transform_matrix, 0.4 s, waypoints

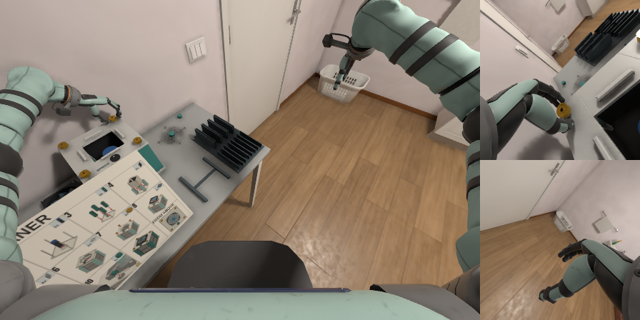R 620 -321 325, -3 0 -100, 84 -54 -3, 69, tips 12 -2 104, 18 80 105, 3 80 105. L 595 490 189, 0 0 -100, -79 61 0, 34, tips 12 -16 104, 18 -63 105, 4 -63 105. Base. Head 0 52. Camera 102 1 621, 57 0 -82, 0 -100 0
right matrix: 0.541 0.840 -0.033 0.620 0.841 -0.541 0.003 -0.321 -0.016 -0.029 -0.999 0.325; gripper: 0.069; thumb: 0.012 -0.002 0.104; index: 0.018 0.080 0.105; middle: 0.003 0.080 0.105
left matrix: -0.607 -0.795 0.000 0.595 -0.795 0.607 -0.004 0.490 0.003 -0.002 -1.000 0.189; gripper: 0.034; thumb: 0.012 -0.016 0.104; index: 0.018 -0.063 0.105; middle: 0.004 -0.063 0.105
base: 0.000 0.000 0.000
head: -0.001 0.899

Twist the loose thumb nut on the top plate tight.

right matrix: 0.541 0.840 -0.034 0.620 0.841 -0.541 0.003 -0.321 -0.015 -0.030 -0.999 0.325
left matrix: -0.303 -0.953 -0.003 0.595 -0.953 0.303 0.000 0.490 0.001 0.003 -1.000 0.189; middle: 0.004 -0.064 0.105
head: -0.001 0.897
